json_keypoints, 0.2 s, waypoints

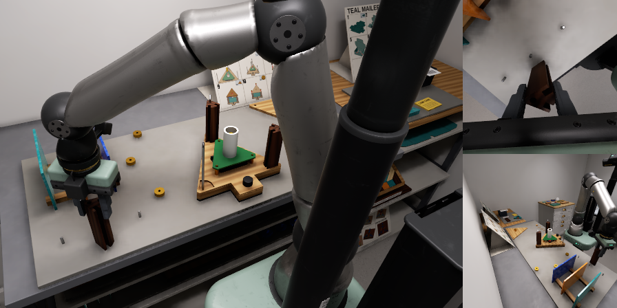R 314 354 120, 0 0 -100, -58 -81 0, 38. Base. Camera -210 366 660, 66 -40 -63, -48 -88 6
{"arm": {"points": [313.7, 354.5, 239.5, 330.6, 378.2, 119.5, 296.7, 330.7, 119.5]}, "base": [0.0, 0.0, 0.000]}

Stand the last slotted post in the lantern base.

{"arm": {"points": [314.9, 348.1, 269.3, 328.6, 369.5, 149.3, 301.4, 327.1, 149.3]}, "base": [0.0, 0.1, 0.000]}
